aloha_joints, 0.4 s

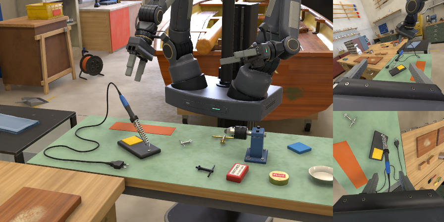R joints 109 -35 117 102 9 33 94, 522 -85 235, 53 2 -85, 85 8 53, 53. L joints 35 -14 -8 149 86 68 8, 336 190 287, 79 -61 -7, -59 -71 -38, 110. Torso joints 535. Camera 1545 761 596, -77 -53 -35, -56 83 -2
[0.605, -0.250, -0.131, 2.607, 1.503, 1.192, 0.143, 1.00, 1.896, -0.619, 2.042, 1.789, 0.157, 0.578, 1.633, 0.48, 0.535]

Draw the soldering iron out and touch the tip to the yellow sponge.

[0.605, -0.251, -0.131, 2.606, 1.502, 1.193, 0.144, 1.00, 1.898, -0.679, 2.038, 1.769, 0.128, 0.578, 1.624, 0.48, 0.535]
